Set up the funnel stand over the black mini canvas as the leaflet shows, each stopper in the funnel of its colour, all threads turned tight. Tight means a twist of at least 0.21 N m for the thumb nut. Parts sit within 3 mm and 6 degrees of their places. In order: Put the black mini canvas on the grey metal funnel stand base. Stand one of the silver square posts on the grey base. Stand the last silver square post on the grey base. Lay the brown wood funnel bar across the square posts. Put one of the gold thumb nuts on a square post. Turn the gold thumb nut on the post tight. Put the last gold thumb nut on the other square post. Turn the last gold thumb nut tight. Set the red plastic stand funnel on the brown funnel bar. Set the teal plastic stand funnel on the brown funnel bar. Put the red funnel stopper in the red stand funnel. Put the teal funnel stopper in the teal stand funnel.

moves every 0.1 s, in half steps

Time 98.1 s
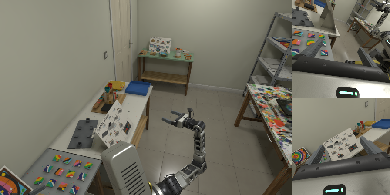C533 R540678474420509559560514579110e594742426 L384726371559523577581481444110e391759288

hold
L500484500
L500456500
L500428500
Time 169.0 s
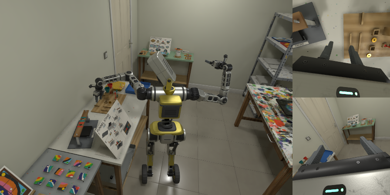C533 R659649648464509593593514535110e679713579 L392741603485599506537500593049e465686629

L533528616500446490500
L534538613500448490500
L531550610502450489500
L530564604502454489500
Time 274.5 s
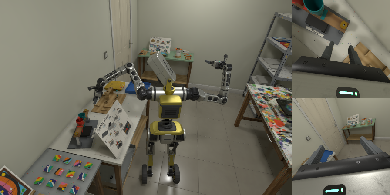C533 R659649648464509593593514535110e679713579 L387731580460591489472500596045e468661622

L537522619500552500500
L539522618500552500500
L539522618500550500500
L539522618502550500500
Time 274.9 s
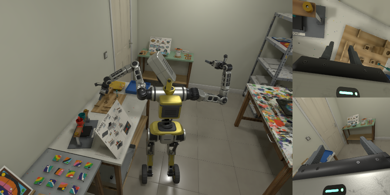C533 R659649648464509593593514535110e679713579 L396736605459591504510500599045e481659626

L541522618502552500500e540494505
L541522618500552500500e534496505
L541520618500552500500
L541522618500552500500
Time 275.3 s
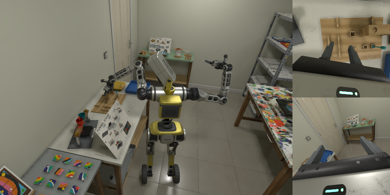C533 R659649648464509593593514535110e679713579 L405741631463591520547500588045e489659628

L543522617502552500500
L543522617502552500500
L543522615500550500500
L545522615500550500500
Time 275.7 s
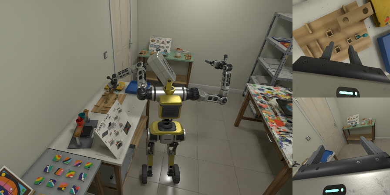C533 R659649648464509593593514535110e679714579 L414745656474591532577500564045e493663630

L542524611500550500500e492522508
L532528593502540500500e483526508
L521536573502528500500
L507548550500516500500
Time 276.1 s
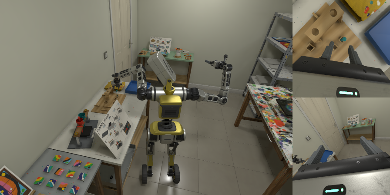C533 R659649648464509593593514535110e679714579 L422752677484591538593500538045e491670633

L497554533500508500500
L493552524
L494544518
L496526509
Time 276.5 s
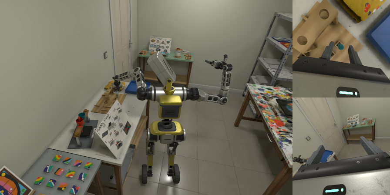C533 R659649648464509593593514535110e679714579 L421762683486591539594500534045e487679634

hold
hold
hold
L500500500502500502489
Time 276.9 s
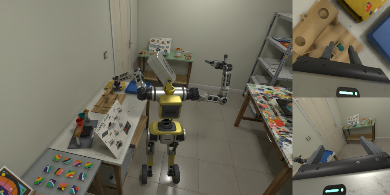C533 R659649648464509593593514535110e679714579 L421764683486591539594500534045e486680634

L498500500502498502465
hold
hold
hold
L500496498
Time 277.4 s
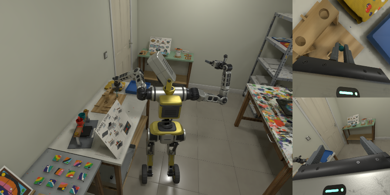C533 R659649648464509593593514535110e679714579 L421764683485590540594500535015e486680634

L500476498
L500452498
L498428492500498500500
L494414481500492500500
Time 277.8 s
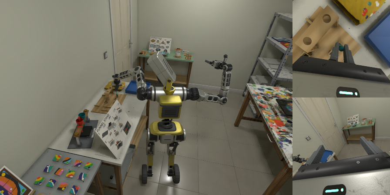C533 R659649648464509593593514535110e679714579 L420754682484590540593500536015e488674634

L485408462500486500500
L477408446498480498500
L476408438498478498500
L475410434500476500500
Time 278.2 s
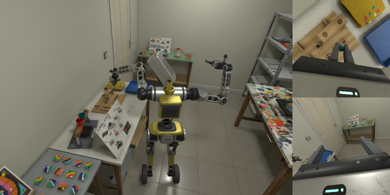C533 R659649648464509593593514535110e679714579 L417737674481591537589500546015e492663630

L474414430500474500500e511448475
L470420425500472500500
L467428417500470500500
L465436411500468500500
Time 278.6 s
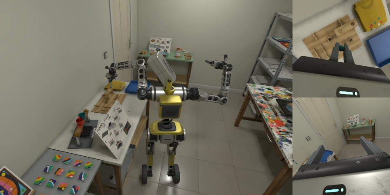C533 R659649648464509593593514535110e679714579 L410717656473591532576500565015e494653625

L463446408498466500500
L461456402498464500500
L460466396500464500500
L459476394500462500500
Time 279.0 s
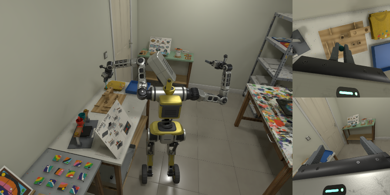C533 R659649648464509593593514535110e679714579 L401707634465591524556500583015e492648621

L459482392500462500500
L459484392500462500500
L459488392500462500500
L459494394498460500500
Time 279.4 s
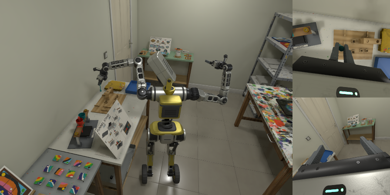C533 R659649648464509593593514535110e679714579 L393703611460591514530499595015e485647619

L461498394498460500500
L461502394500462500500e447500481
L461506392500462500500e441500477
L461510392500462500500
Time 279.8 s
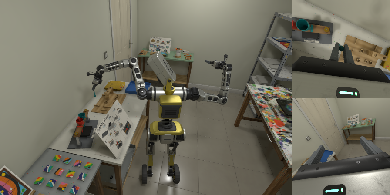C533 R659649648464509593593514535110e679714579 L384703588458591501501499600015e473647615

L461516394498462500500
L461520394498460500500
L461526394500462500500
L463530393500462500500
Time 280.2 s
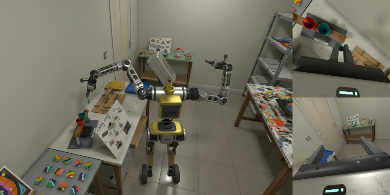C533 R659649648464509593593514535110e679714579 L377707568460591490476500597015e458651609

L466534395500462502500
L467536403498464502500
L474532422498472500500
L481524443500480500500
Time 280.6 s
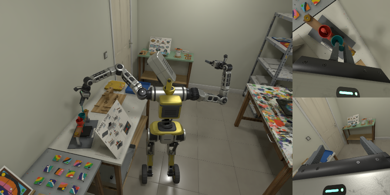C533 R659649648464509593593514535110e679714579 L369715544464591479449500586015e444658601

L489512470500490500500
hold
hold
hold
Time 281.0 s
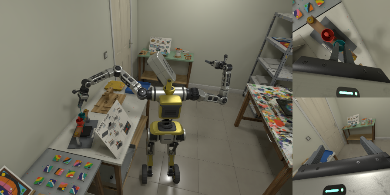C533 R659649648464509593593514535110e679714579 L367717540465591477445500584015e442659598

L500514502
L499528504500498500500
L499544504
L498554502
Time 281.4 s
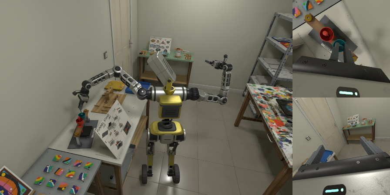C533 R659649648464509593593514535110e679714579 L367722541465591477444500583015e441661599

L500554500
L502546498
L500534500
L500526502
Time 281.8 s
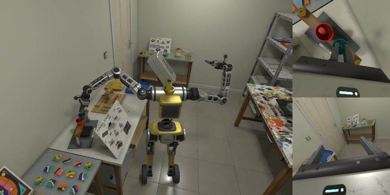C533 R659649648464509593593514535110e679714579 L367732541465591477444500583015e439664599

L500514500
hold
hold
hold
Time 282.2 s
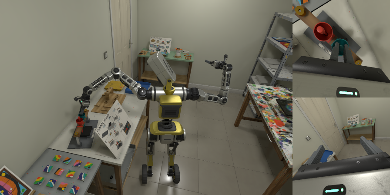C533 R659649648464509593593514535110e679714579 L367734541465591477444500583015e439664598

L500500500500500500519
hold
hold
hold
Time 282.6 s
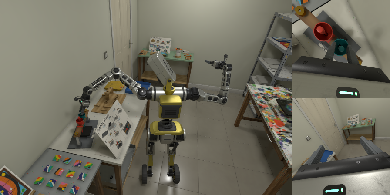C533 R659649648464509593593514535110e679714579 L367734541465591477444500583034e439664598

L505488503
L510468506
L519450510500500500536
L525438513
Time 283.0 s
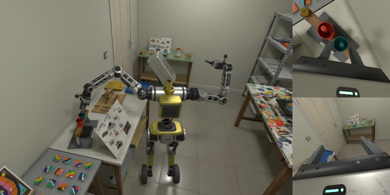C533 R659649648464509593593514535110e679714579 L369728542465591477444500583051e442662600

L540436513
L556438514
L566442512
L568444511
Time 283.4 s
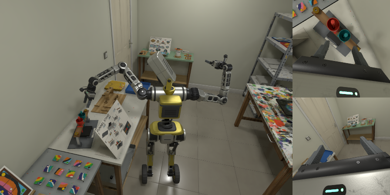C533 R659649648464509593593514535110e679714579 L380714545465591477444500583070e452655607

L561454509
L546466506
L528480504
L511492502
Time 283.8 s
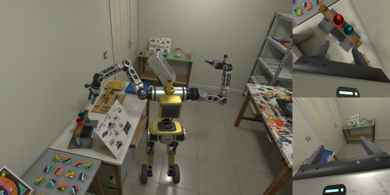C533 R659649648464509593593514535110e679714579 L391706546465591477444500583070e460651611

hold
hold
hold
L500500500
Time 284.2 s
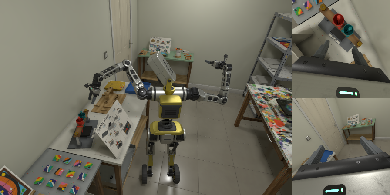C533 R659649648464509593593514535110e679714579 L391706546465591477444500583070e460651611

hold
hold
hold
hold
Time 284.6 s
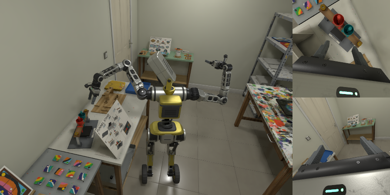C533 R659649648464509593593514535110e679714579 L391706546465591477444500583070e460651611

done
